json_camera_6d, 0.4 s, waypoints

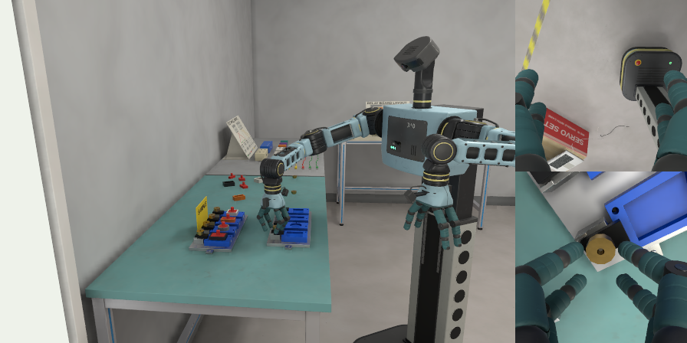R 58 203 1446, 3 97 25, 79 13 -59, 31, tips 18 -24 131, 19 23 131, -19 23 131, -19 -23 131. L 446 158 1027, 3 97 25, -37 -22 90, 112, tips 19 66 131, 19 -66 131, -19 -66 131, -19 66 131. Base. Camera 621, -3 -97 -25
{"right": {"position": [0.058, 0.203, 1.446], "rotation": [0.606, -0.215, 0.766, 0.795, 0.126, -0.594], "gripper": 0.031, "thumb": [0.018, -0.024, 0.131], "index": [0.019, 0.023, 0.131], "middle": [-0.019, 0.023, 0.131], "ring": [-0.019, -0.023, 0.131]}, "left": {"position": [0.446, 0.158, 1.027], "rotation": [-0.928, 0.119, -0.353, -0.372, -0.223, 0.901], "gripper": 0.112, "thumb": [0.019, 0.066, 0.131], "index": [0.019, -0.066, 0.131], "middle": [-0.019, -0.066, 0.131], "ring": [-0.019, 0.066, 0.131]}, "base": [0.000, 0.000, 0.000]}

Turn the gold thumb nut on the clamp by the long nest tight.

{"right": {"position": [0.077, 0.202, 1.445], "rotation": [-0.471, -0.212, 0.856, 0.882, -0.146, 0.449], "gripper": 0.031, "thumb": [0.018, -0.023, 0.131], "index": [0.019, 0.023, 0.131], "middle": [-0.019, 0.023, 0.130], "ring": [-0.019, -0.023, 0.130]}, "left": {"position": [0.446, 0.158, 1.027], "rotation": [-0.928, 0.120, -0.353, -0.371, -0.222, 0.902], "gripper": 0.112, "thumb": [0.019, 0.066, 0.131], "index": [0.019, -0.066, 0.131], "middle": [-0.019, -0.066, 0.131], "ring": [-0.019, 0.066, 0.131]}, "base": [0.000, 0.000, 0.000]}
